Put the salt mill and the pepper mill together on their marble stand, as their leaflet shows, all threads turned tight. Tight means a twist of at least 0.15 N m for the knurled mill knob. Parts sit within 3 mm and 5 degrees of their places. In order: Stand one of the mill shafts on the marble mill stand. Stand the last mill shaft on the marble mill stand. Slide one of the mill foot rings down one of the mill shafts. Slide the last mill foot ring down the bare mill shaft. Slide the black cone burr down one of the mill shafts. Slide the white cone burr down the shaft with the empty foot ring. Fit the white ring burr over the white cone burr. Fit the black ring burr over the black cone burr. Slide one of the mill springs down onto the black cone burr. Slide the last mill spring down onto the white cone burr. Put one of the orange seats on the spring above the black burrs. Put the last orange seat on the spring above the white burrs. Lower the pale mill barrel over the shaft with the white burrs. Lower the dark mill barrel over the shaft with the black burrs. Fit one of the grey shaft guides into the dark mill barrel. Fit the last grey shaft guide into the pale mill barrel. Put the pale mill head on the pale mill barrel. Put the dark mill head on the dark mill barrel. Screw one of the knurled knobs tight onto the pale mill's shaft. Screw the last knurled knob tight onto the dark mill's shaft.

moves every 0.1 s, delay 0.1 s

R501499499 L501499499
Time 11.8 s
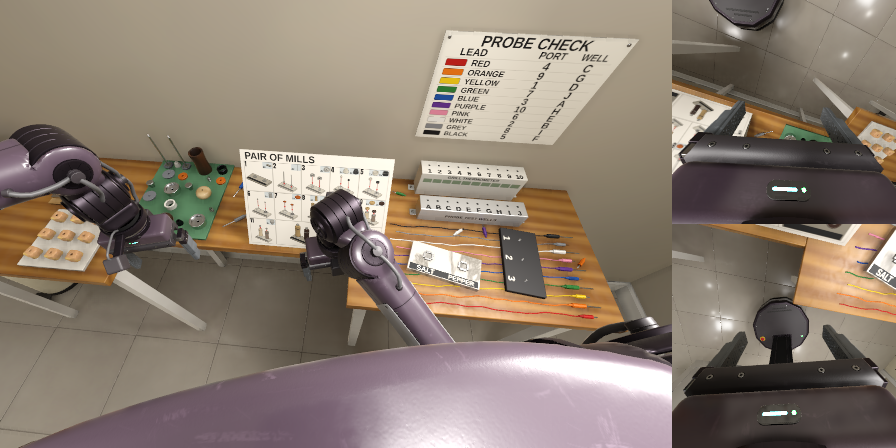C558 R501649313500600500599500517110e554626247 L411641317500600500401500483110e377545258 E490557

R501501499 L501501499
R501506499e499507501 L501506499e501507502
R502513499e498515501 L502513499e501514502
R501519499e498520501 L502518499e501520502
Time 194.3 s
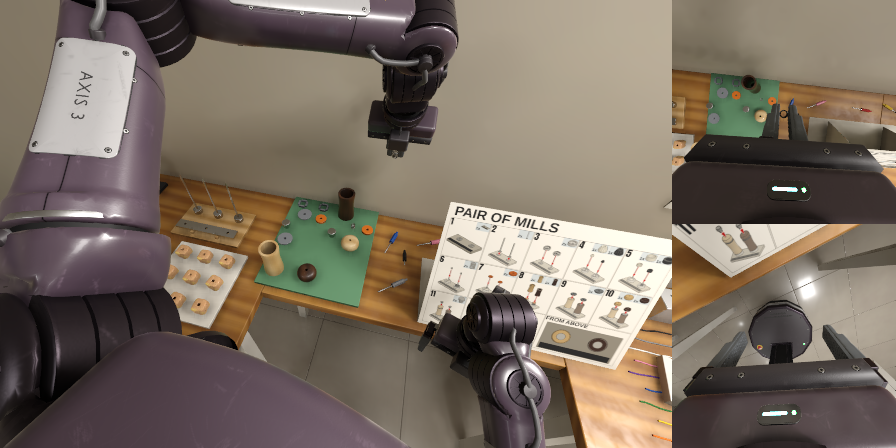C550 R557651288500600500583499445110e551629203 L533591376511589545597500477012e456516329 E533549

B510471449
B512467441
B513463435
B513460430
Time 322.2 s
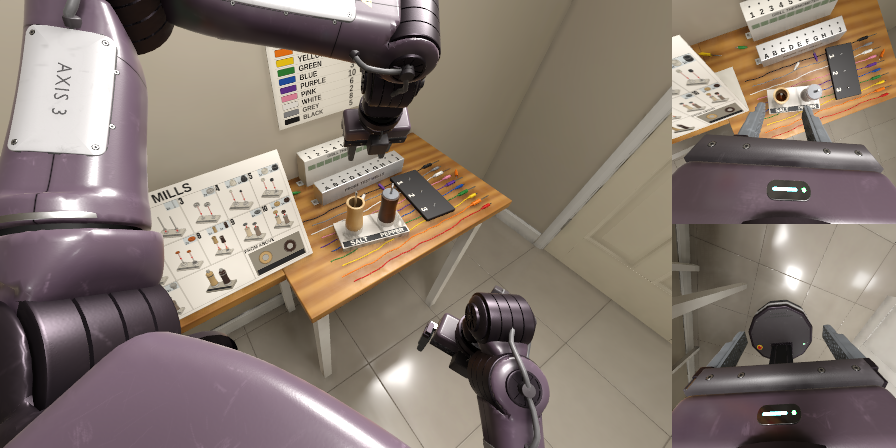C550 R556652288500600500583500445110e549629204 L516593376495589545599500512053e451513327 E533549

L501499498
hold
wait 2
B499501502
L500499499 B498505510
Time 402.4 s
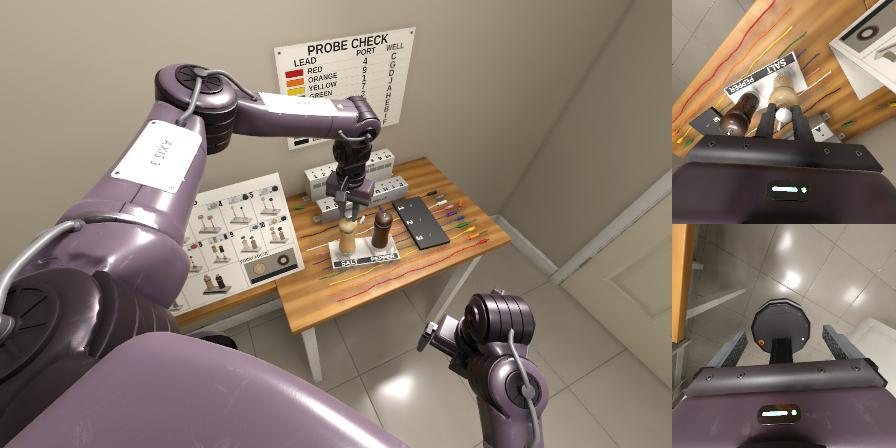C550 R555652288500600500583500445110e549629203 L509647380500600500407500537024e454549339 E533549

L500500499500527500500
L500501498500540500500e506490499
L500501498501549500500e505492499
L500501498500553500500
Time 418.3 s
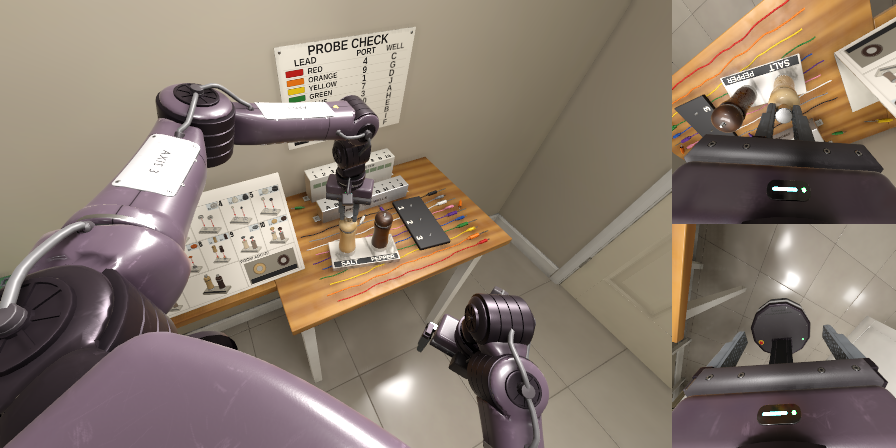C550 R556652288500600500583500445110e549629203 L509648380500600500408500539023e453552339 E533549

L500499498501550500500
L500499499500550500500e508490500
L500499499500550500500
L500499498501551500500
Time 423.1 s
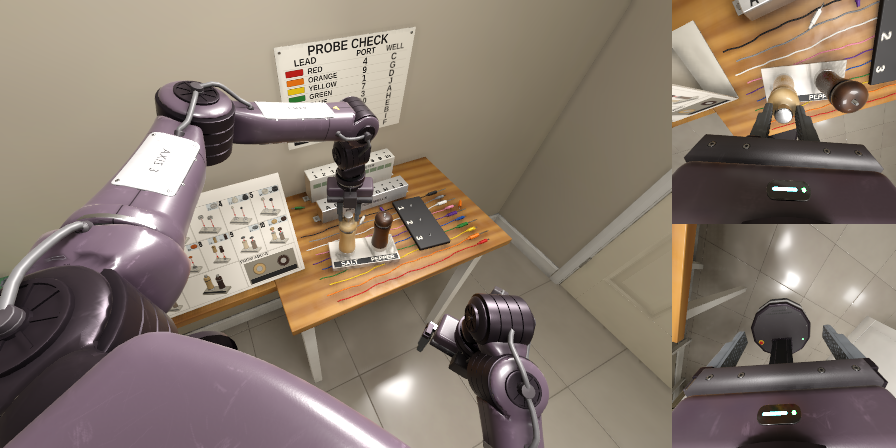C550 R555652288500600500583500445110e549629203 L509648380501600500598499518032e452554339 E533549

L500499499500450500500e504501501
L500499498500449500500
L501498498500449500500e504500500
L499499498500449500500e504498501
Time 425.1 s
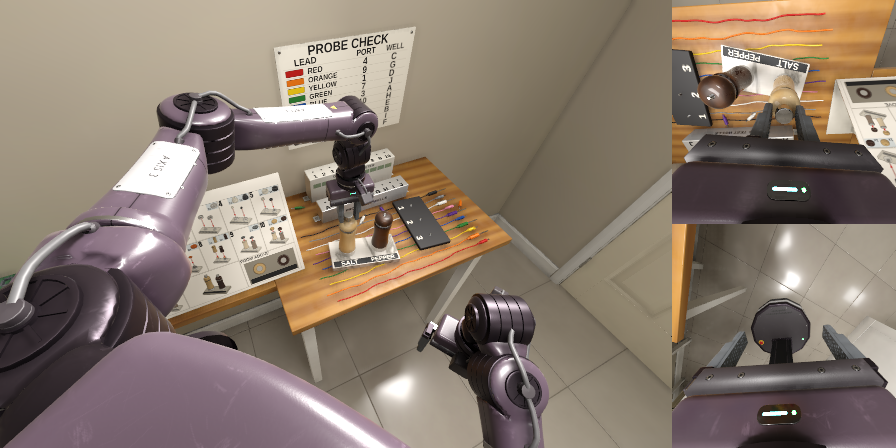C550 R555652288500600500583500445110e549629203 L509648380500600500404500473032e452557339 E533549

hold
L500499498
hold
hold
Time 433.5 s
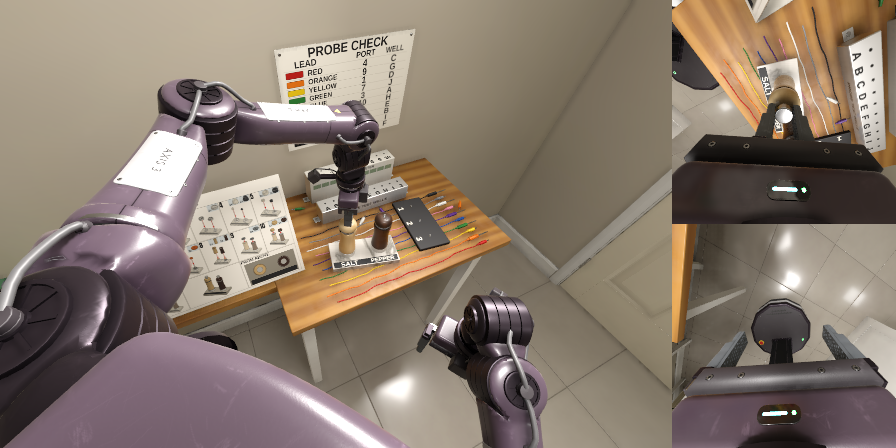C550 R556652288500600500583500445110e550629203 L509649380500600500530500595023e454551339 E533549

L500499499500547500500
L500499499501548500500
L500499498501548500500
L500499499501547500500
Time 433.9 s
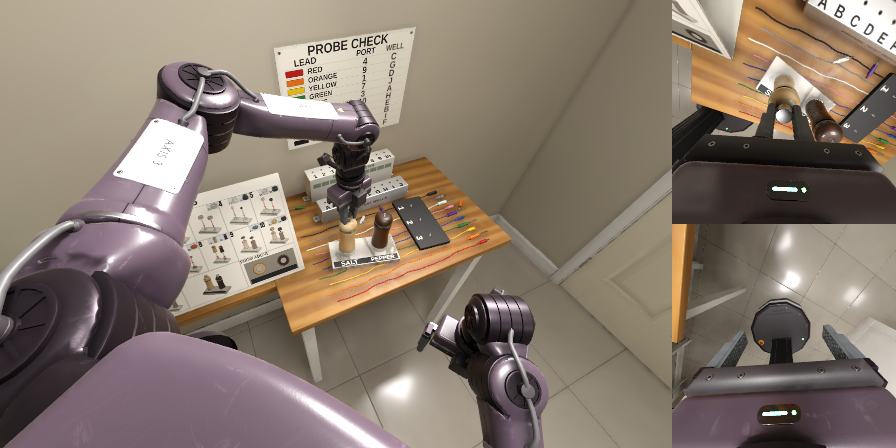C550 R555652288500600500583500445110e549629203 L509649380500600500586500551023e455548339 E533549

L501499499501547500500e504499500
L501499499500546500500
L500499498500536500500
L500499498500524500500
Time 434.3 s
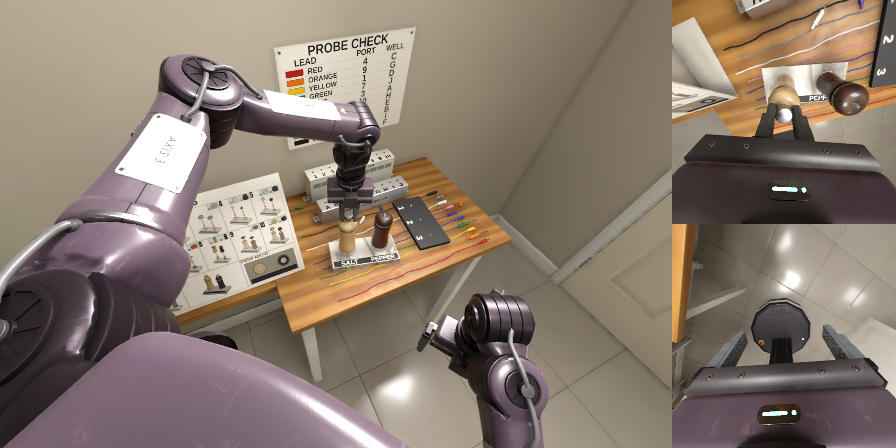C550 R555652288500600500583500445110e549629203 L509649380500600500599500489023e456546339 E533549

L500499498500513500500
hold
hold
L500499498500507500500e499508501
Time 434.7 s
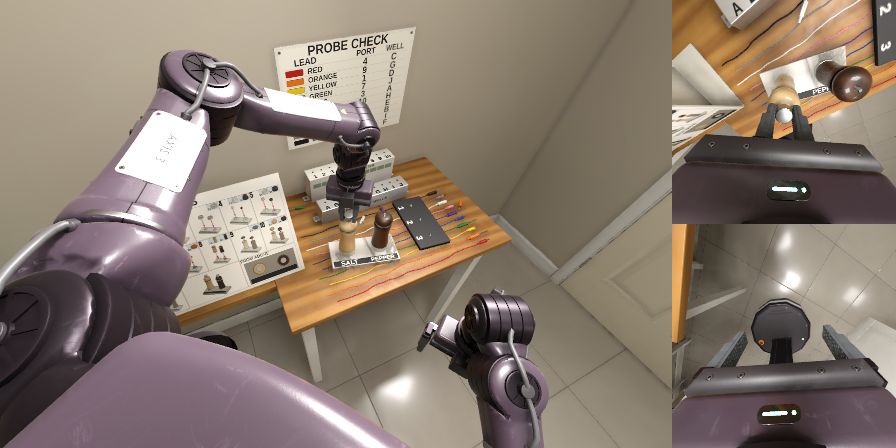C550 R555652288500600500583500445110e549629203 L509649380500600500597500478023e456545339 E533549

L500499498500515500500
L500499499500518499500
L500499498500518500500
L501499498500518500500
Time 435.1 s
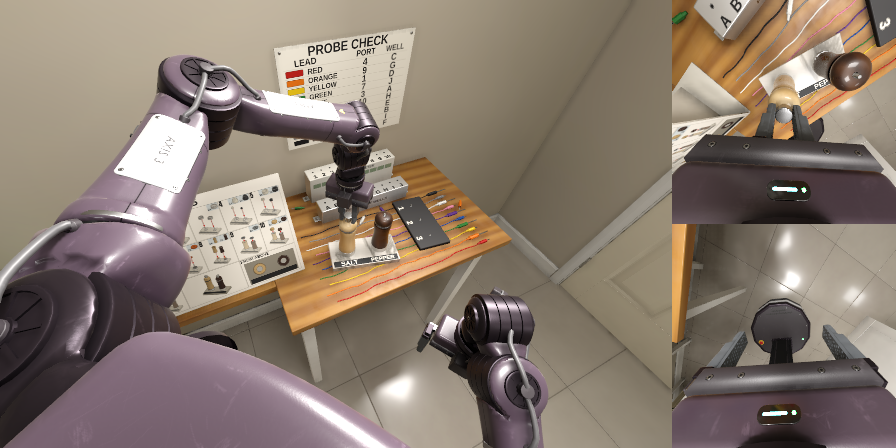C550 R555652288500600500583500445110e549629203 L509649380500600500589500454023e456546339 E533549

L501499498500517500500e503502500
L500499498500500500500e503501500
hold
hold
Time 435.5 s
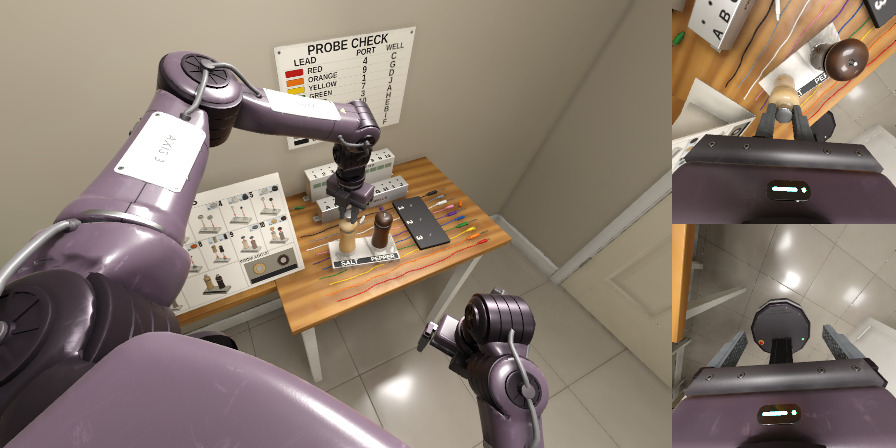C550 R555652288500600500583500445110e549629203 L509649380500600500585500448023e456545339 E533549

hold
hold
L500499499500502500500
L500499499500512500500e501506501
L500499498500525500500
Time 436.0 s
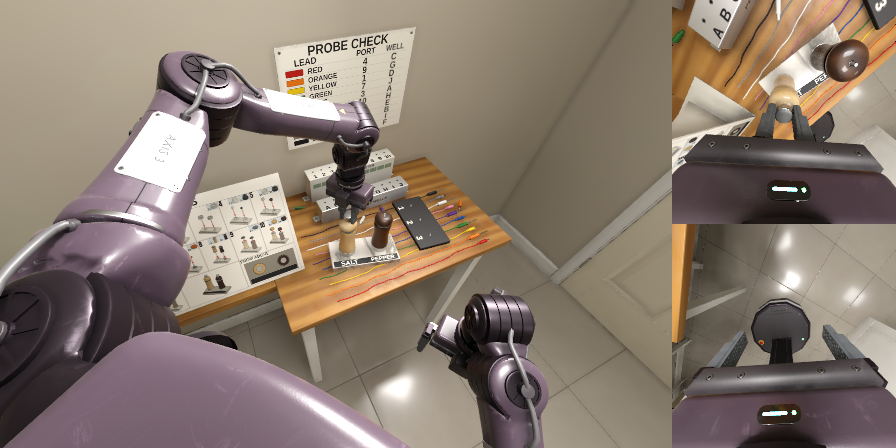C550 R555653288500600500583500445110e549629203 L509649380500600500581500441023e455547339 E533549

L500499498500535500500e504502500
L500499498500542500500
L500499498500545500500e504503500
L501499498500545500500
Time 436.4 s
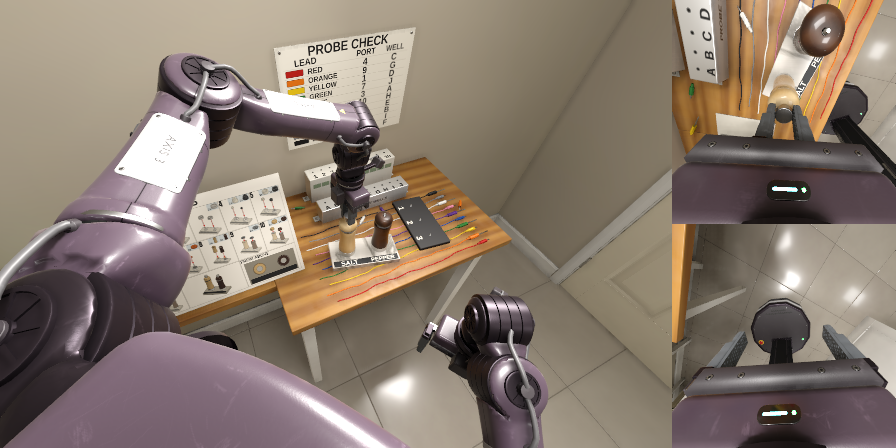C550 R555652288500600500583500445110e549629203 L509649380500600500534500406024e456547339 E533549

L500499498500536500500e503502500
L500499498500525500510
L500499498500513500500
L500499498500505500500
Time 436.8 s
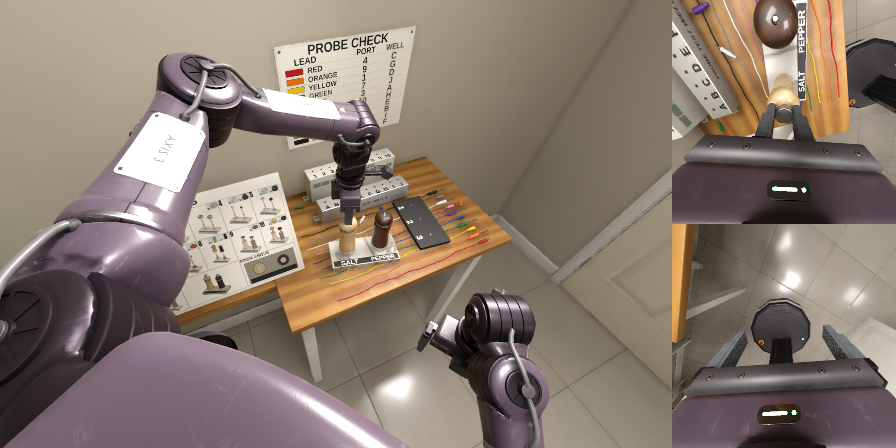C550 R555652288500600500583500445110e549629203 L509648380500600500497500400024e456546339 E533549

hold
hold
hold
L500499499500498500500
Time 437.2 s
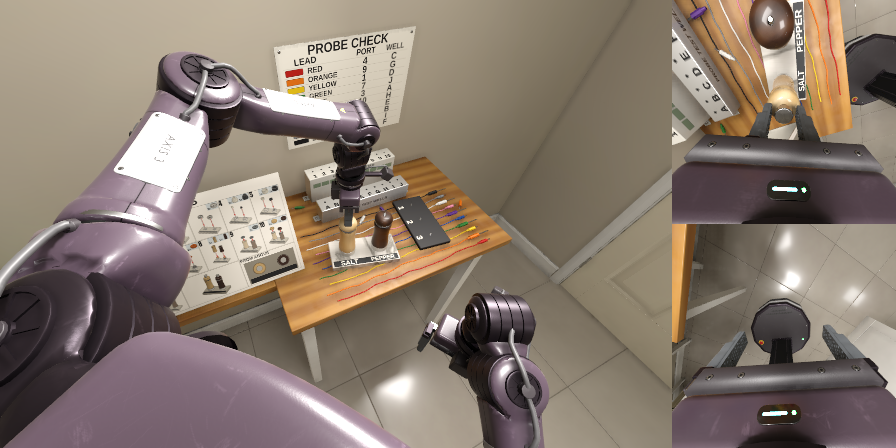C550 R555652288500600500583500445110e549629203 L509649380500600500495500400034e456546339 E533549

L500499499501488500500
L500499498501475500500
L500499498500461500500
L500499499500452500500
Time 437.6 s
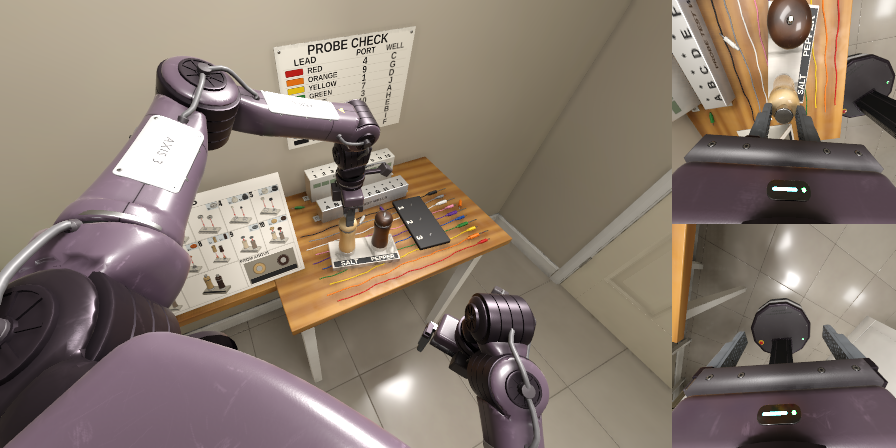C550 R555652288500600500583500445110e549629203 L509648380500600500531500405034e455548339 E533549

L500499498500448500500
L500499498500447500500
L500499498500447500500
L500499498500447500500
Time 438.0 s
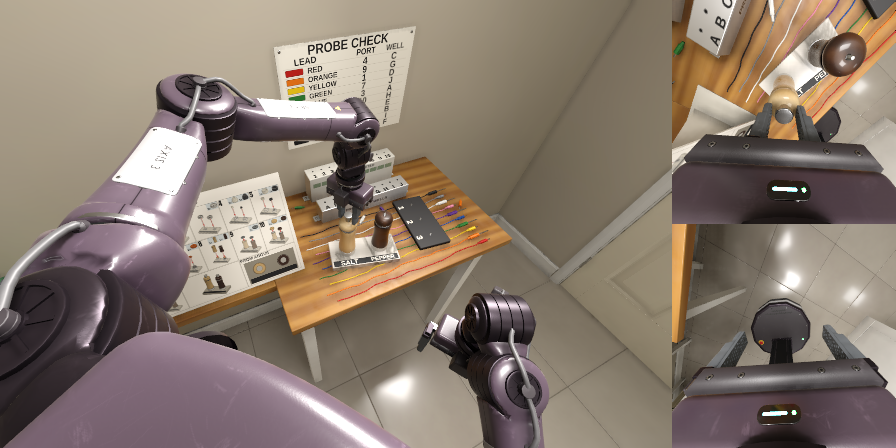C550 R555652288500600500583500445110e549629203 L509649380500600500590500457034e453553339 E533549

L500499499500447500500e503505501
L500499499500447501500
L501498498500447501500e506499499
L500499497500447500500
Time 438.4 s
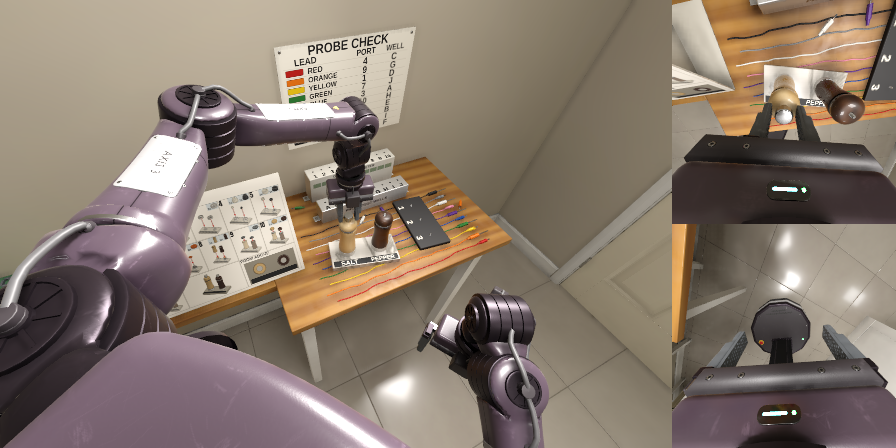C550 R555653288500600500583500445110e549629203 L509650380500600499593501536034e453555339 E533549

L501498498501447500500e503498500
L499500498501447500500
L501498499500448500500e504501500
L499499499500447500500e505499501
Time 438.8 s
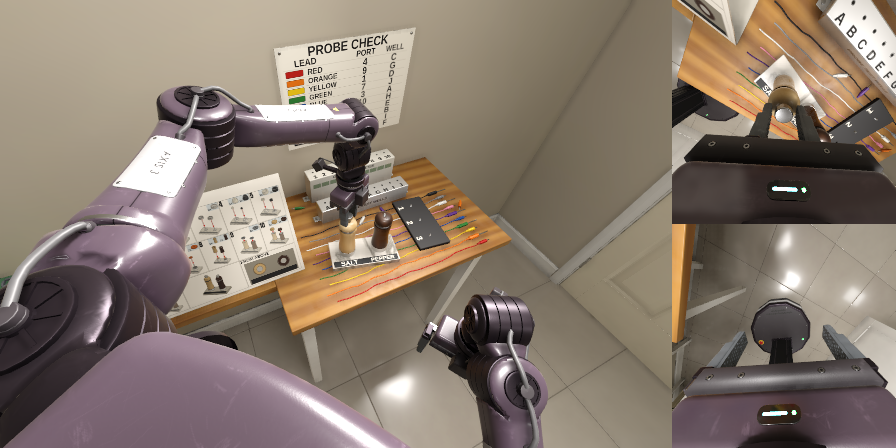C550 R555652288500600500583500445110e549629203 L509649380500600500538500592034e452555339 E533549

Re500500502 L501498499500447500500e505498500
L500500498500450500500
L500499498500461500500e503503501
L499499498500474500500e504497501
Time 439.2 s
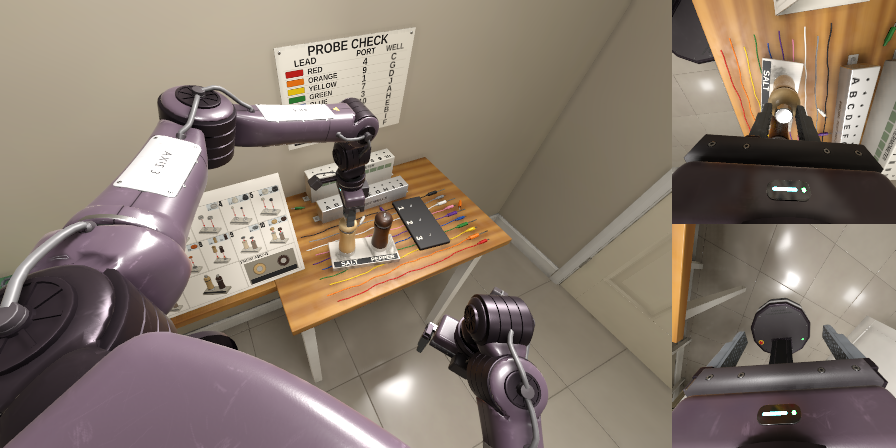C550 R555652288500600500583500445110e549629203 L509649380500600500468500595034e452555339 E533549

L500498498500488500500
L500499498500497500500
hold
hold
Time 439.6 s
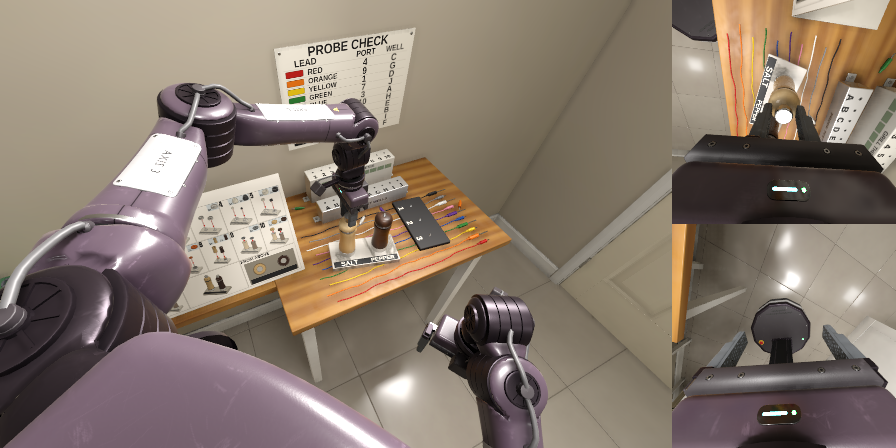C550 R555653288500600500583500445110e549629203 L509649380500600500457500590034e452555339 E533549

L501492498
L500484498500500500503e502488500
L497474499500499500500e501478499
L492467499e495476498
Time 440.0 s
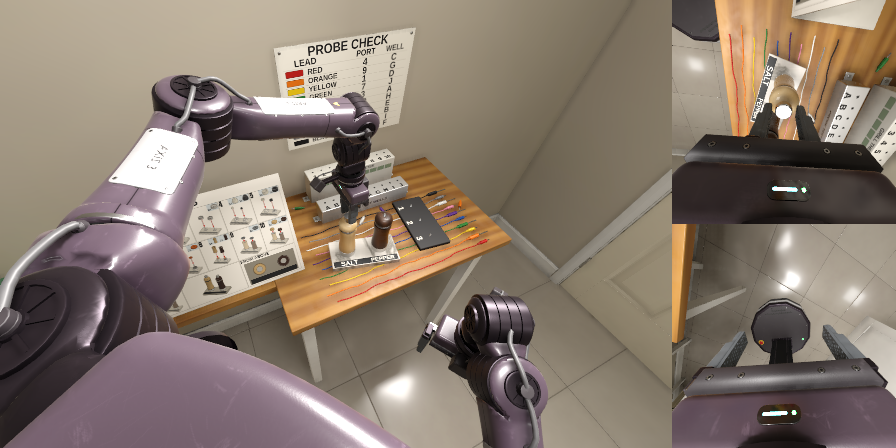C550 R555652288500600500583500445110e549629203 L508643380500600500457500590034e452548339 E533549

L482464501500497500500e487478497
L472464503500495500500e480478495
L467465503500494500500e478481494
L467465503500494501500e480480492
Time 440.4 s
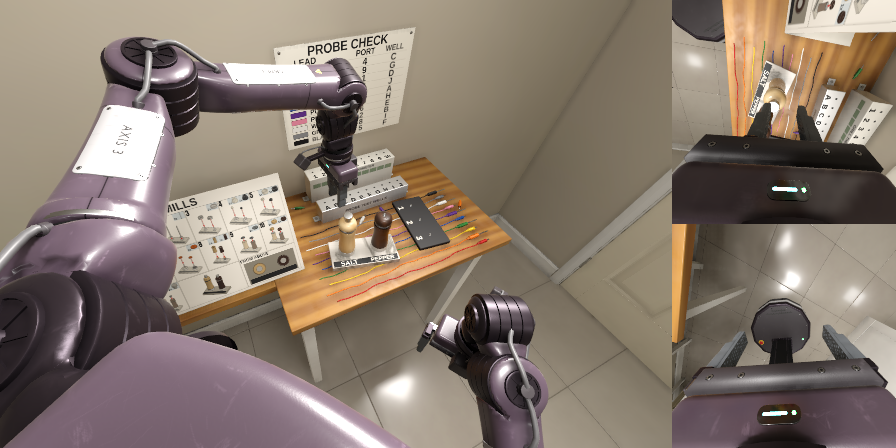C550 R555652288500600500583500445110e549629203 L498627382500600500451500587037e442539337 E533549

L470468503500495501500e485483493
L476473502500496500500e487486493
L482480501500497500500e492487494
L487486500500498501500e497491496
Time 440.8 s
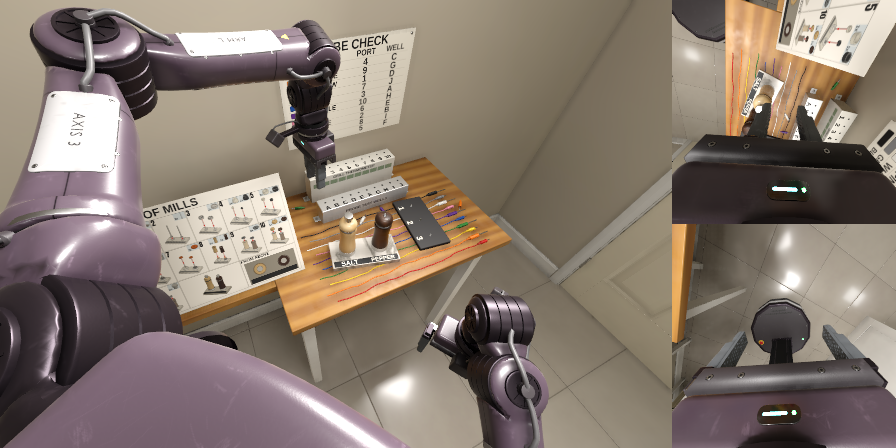C550 R556652288500600500583500445110e550629203 L487616384500600500446500584037e434532333 E533549

L492491500500498501500
L495494499
hold
hold
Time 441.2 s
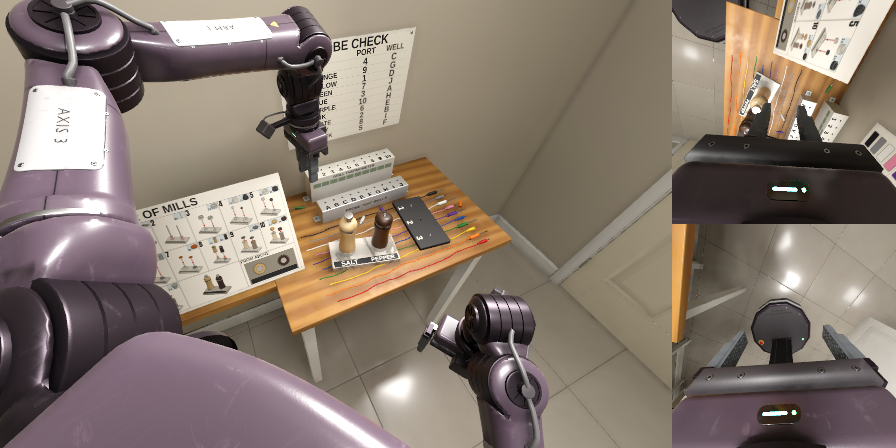C550 R556652288500600500583500445110e550629203 L484613384500600500444500583037e433531332 E533549

hold
B499502502
B495508509
B489517518
B484526528
